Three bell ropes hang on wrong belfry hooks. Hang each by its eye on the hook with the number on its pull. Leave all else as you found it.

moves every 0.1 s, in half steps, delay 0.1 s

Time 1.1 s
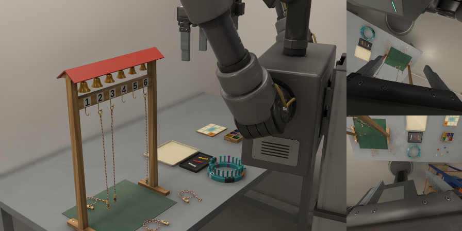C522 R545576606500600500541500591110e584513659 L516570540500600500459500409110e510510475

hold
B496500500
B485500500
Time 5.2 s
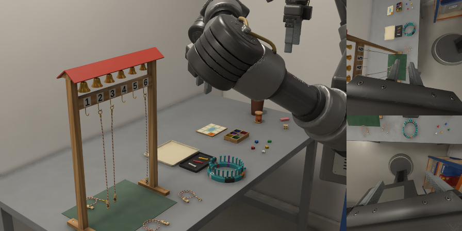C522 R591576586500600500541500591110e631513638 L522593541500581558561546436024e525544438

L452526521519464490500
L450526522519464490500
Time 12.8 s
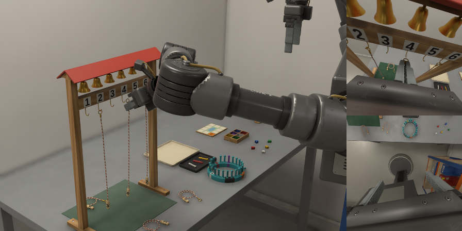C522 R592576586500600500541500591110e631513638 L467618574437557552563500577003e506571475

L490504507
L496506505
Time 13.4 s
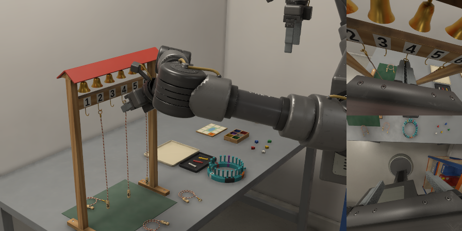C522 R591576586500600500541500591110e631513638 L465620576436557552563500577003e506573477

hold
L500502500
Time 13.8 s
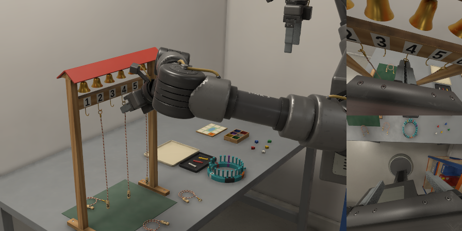C522 R591576586500600500541500591110e631513638 L464621576436557552563500577003e506573478

hold
hold
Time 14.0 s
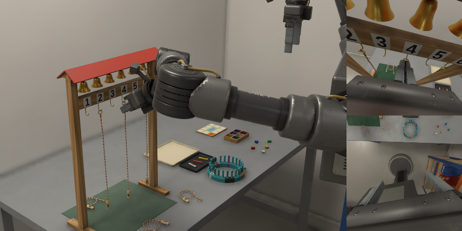C522 R591576586500600500541500591110e631513638 L464621576436557552564500577003e506573478

L500500500500500500517
hold
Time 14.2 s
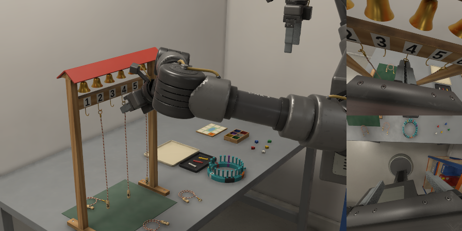C522 R591576586500600500541500591110e631513638 L464621576437557552564500577003e506573478

hold
hold
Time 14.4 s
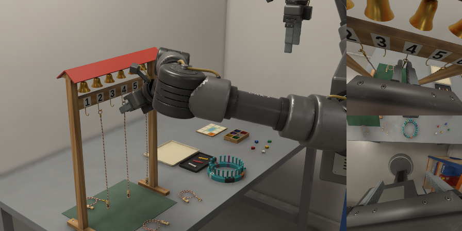C522 R591576586500600500541500591110e631513638 L464621576437557552564500577019e506574478

hold
hold
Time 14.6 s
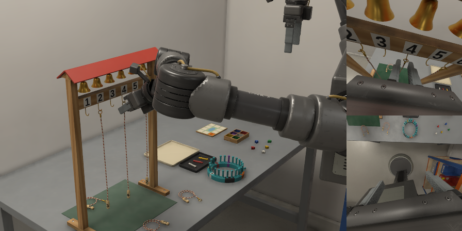C522 R591576586500600500541500591110e631513638 L464621576437557552564500577020e506574478

L506500495
L518504486
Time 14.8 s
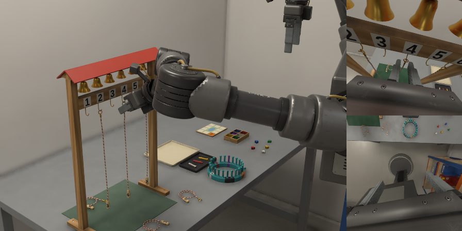C522 R591576586500600500541500591110e631513638 L464621576437557552564500577020e506574478

L525504478501498502500
L524504472505498504500
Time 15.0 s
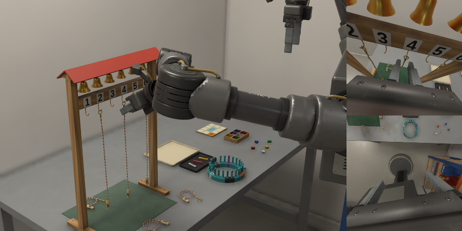C522 R591576586500600500541500591110e631513638 L466622574436557552563500577020e506574477

L508502464506500508500
L486502456507500510500e499512442
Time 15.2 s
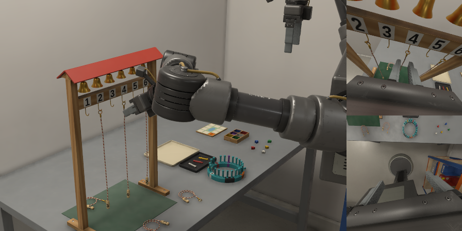C522 R592576586500600500541500591110e631513638 L469622571435554553563500578020e505574474

L461500444507500510500
L445498430507500510500
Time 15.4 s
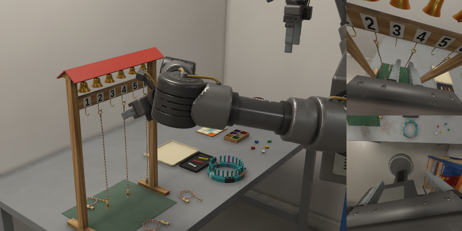C522 R592576586500600500541500591110e631513638 L466622567433551554563500578020e505575468

L442498429507500510500
L452496444507500510500
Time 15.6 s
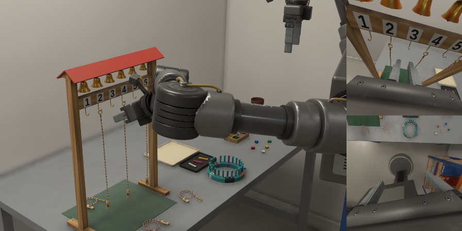C522 R591576586500600500541500591110e630513638 L460622559431547555563500578020e506578460

L466496470507500510500
L475496495507500510500
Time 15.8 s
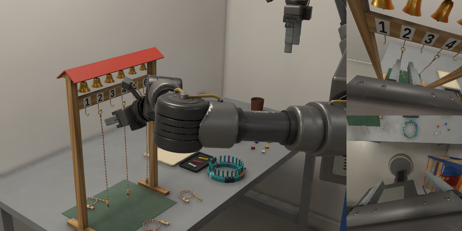C522 R591575586500600500541500591110e630513638 L456622554430543557563500578020e506581452

L483500507505500506500
L492500506
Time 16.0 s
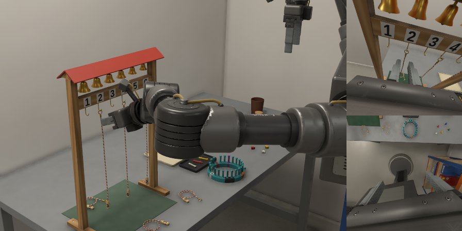C522 R592576586500600500541500591110e630513638 L454621554429540557563500578020e507583450

hold
hold
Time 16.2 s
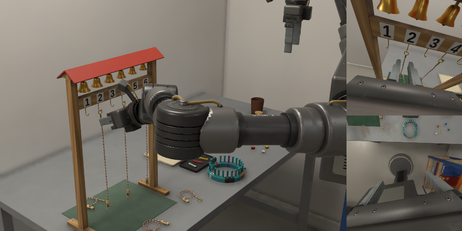C522 R591576586500600500541500591110e630513638 L453622555428539558563500578020e507584450

hold
hold
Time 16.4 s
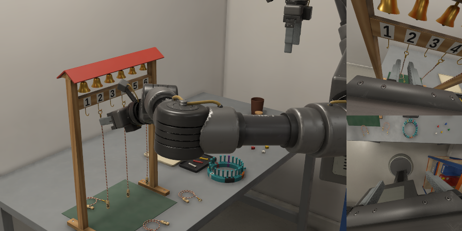C522 R591576586500600500541500591110e630513638 L453621554428539558563500578020e507584450

hold
L490496507
L482494514
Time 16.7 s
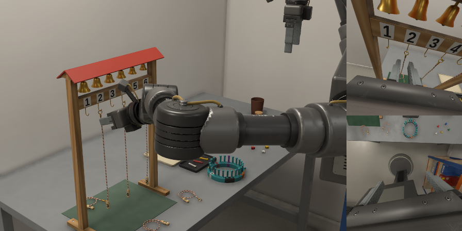C522 R591576586500600500541500591110e630513638 L453622555428539558563500578020e507584450

L480498517
L482504516
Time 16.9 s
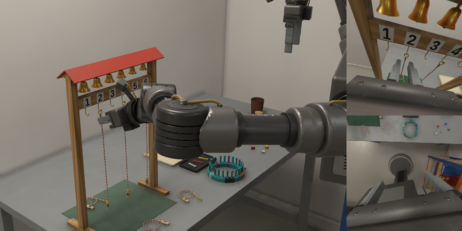C522 R591576586500600500541500591110e630513638 L451621556428539558563500578020e506584452

L489504510
L497500504501500502500
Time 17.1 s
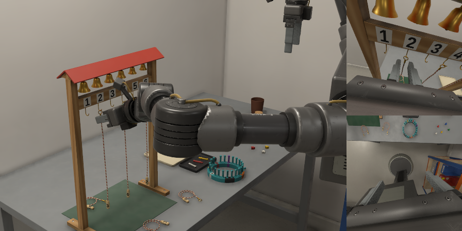C522 R591576586500600500541500591110e630513638 L449621558428539558563500578020e506584453

hold
L502500499500500500480
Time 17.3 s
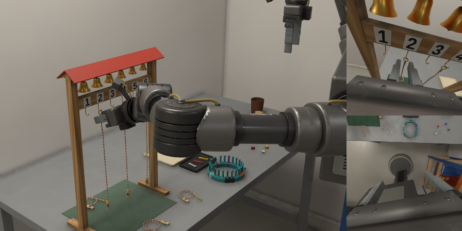C522 R591576586500600500541500591110e630513638 L449622558428539558563500578020e506585454

L500500500
hold
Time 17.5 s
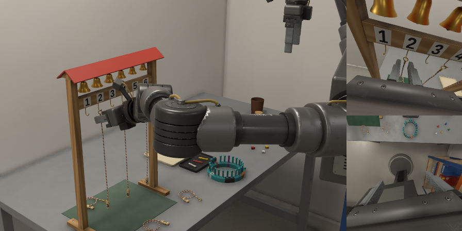C522 R592576586500600500541500591110e630513638 L449622558428539558563500578020e506585454

hold
hold
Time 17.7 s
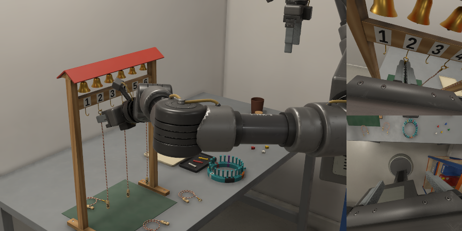C522 R591576586500600500541500591110e630513638 L449622558428539558563500578004e506585454

hold
hold
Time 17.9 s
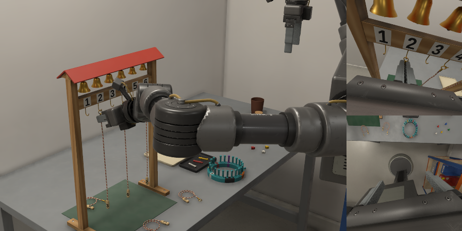C522 R591576586500600500541500591110e630513638 L449621558428539558563500578003e506585454

hold
L502496499
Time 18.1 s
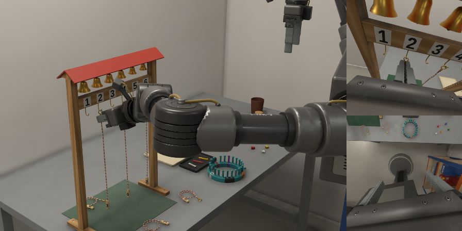C522 R591576586500600500541500591110e630513638 L449622558428539558563500578003e506585454

L503492496
L504488495
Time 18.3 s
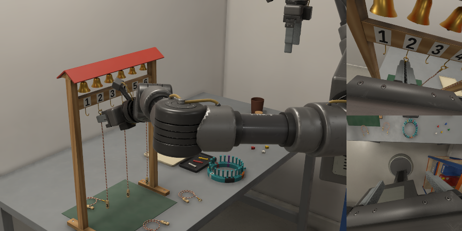C522 R591576586500600500541500591110e630513638 L449621558428539558563500578003e506584454

L506490495
L506490495
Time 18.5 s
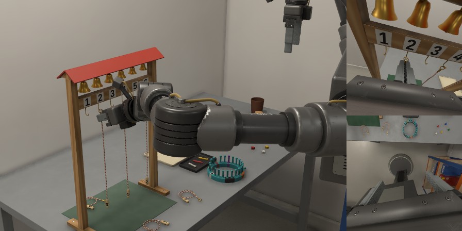C522 R591576586500600500541500591110e630513638 L449620558428539558563500578003e506584453

L508490494
L520492492
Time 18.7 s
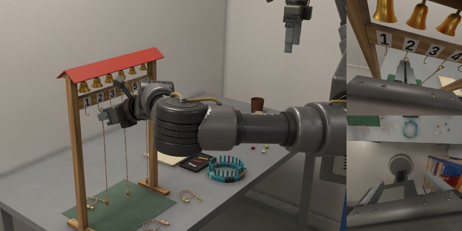C522 R591576586500600500541500591110e630513638 L450619557428539558563500578003e506583453

L536496490e503488489
L546498510e498488510
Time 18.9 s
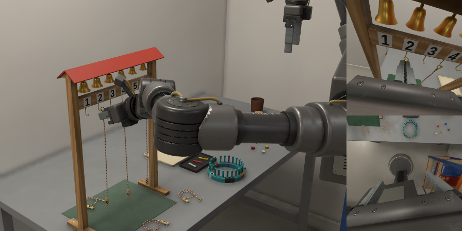C522 R591576586500600500541500591110e630513638 L452619556428539558563500578003e506583452

L547498534e496486531
L535502545
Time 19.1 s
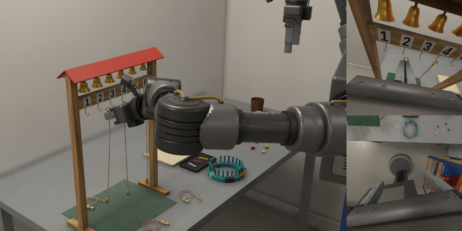C522 R591576586500600500541500591110e630513638 L456618556428539558563500578003e507581452

L518502538
L505500522
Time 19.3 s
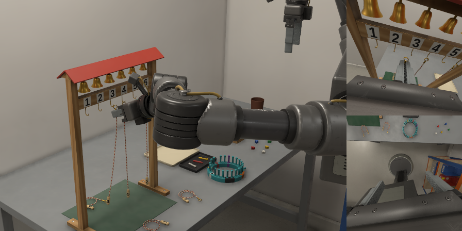C522 R592575586500600500541500591110e630513638 L460618561428539558563500578003e506580456

hold
hold
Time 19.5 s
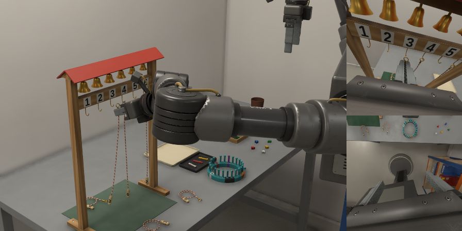C522 R591576587500600500541500591110e630513638 L461618564428539558563500578003e505580459

hold
hold
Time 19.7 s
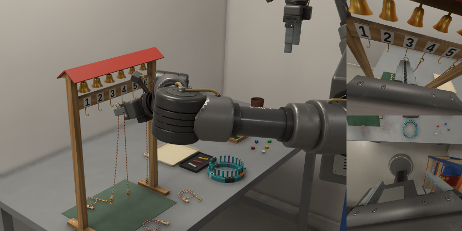C522 R591576586500600500541500591110e630513638 L461618563428539558563500578003e505580459

hold
L494500505
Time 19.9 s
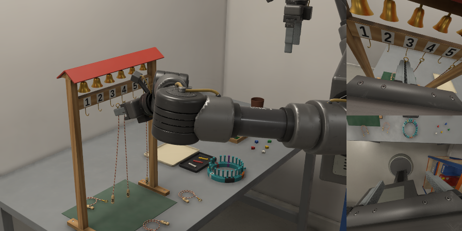C522 R591576586500600500541500591110e630513638 L461618563428539558563500578003e505580459

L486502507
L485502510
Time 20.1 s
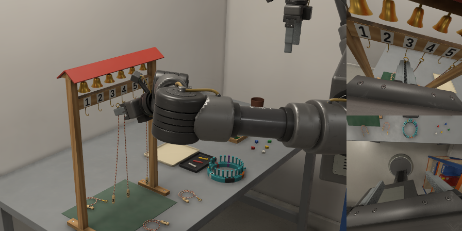C522 R591576586500600500541500591110e630513638 L461618564428539558563500578003e505580459

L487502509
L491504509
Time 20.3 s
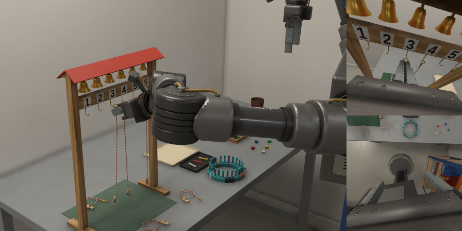C522 R591576586500600500541500591110e630513638 L459619565428539558563500578003e505581460

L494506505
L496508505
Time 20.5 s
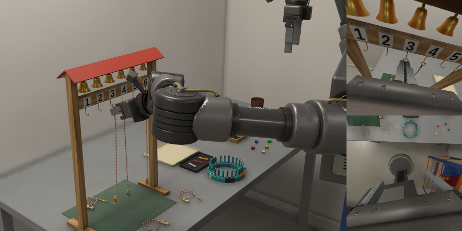C522 R591576586500600500541500591110e630513638 L458619566428539558563500578003e505581461

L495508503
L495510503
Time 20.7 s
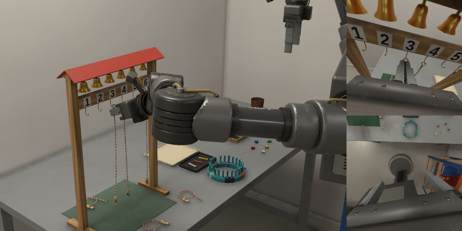C522 R591576586500600500541500591110e630513638 L457620566428539558563500578003e505582462

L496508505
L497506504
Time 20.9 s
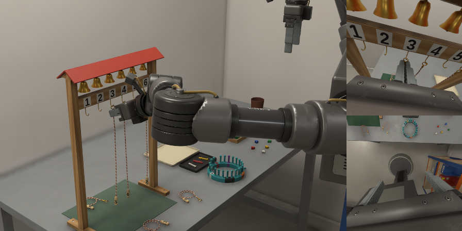C522 R591576586500600500541500591110e630513638 L457621567428539558563500578003e505582462

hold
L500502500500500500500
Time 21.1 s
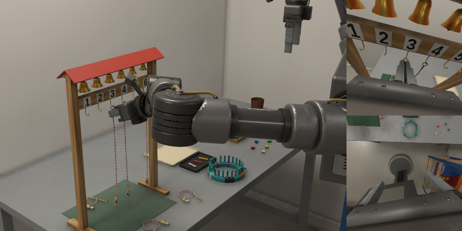C522 R591576586500600500541500591110e630513638 L456621567428539558563500578003e505583462

hold
hold
